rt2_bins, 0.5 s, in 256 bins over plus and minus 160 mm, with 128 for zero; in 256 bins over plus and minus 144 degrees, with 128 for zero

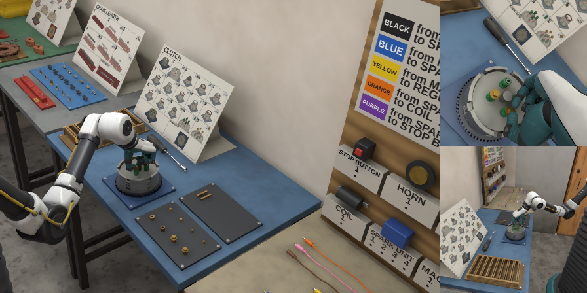R 518 -328 951, -7 2 -100, 95 -30 -8, 0, tips 17 34 106, 19 56 109, 7 43 74, -10 40 66, -22 39 59. Base. Camera -544 -845 1852, 80 20 -57, 28 -96 7

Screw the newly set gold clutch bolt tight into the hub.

0 127 129 128 128 128 103 255 128 133 127 128 126 126 128 128 124 128 128 125 128 128 126 128 128 128
